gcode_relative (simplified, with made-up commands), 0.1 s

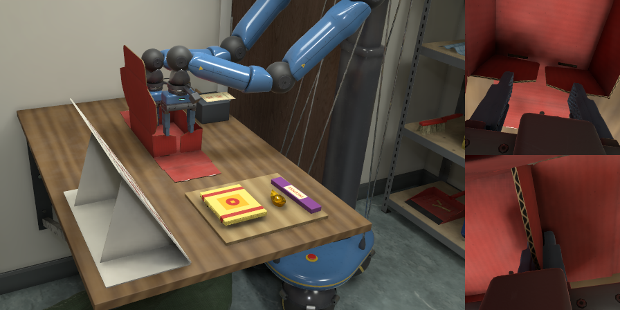R 636 -132 17, 0 0 -100, 2 -100 0, 6. L 631 106 88, 1 0 -100, -100 -2 -1, 68. Base. Camera 1132 1492 738, -40 -80 -44, -90 42 5

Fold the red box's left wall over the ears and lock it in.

T1 G91 G1 X0.0 Y0.0 Z0.0 A0.0 B0.0 C0.0 S1.1
T2 G91 G1 X-0.1 Y2.9 Z8.0 A0.4 B-0.2 C1.0 S27.7
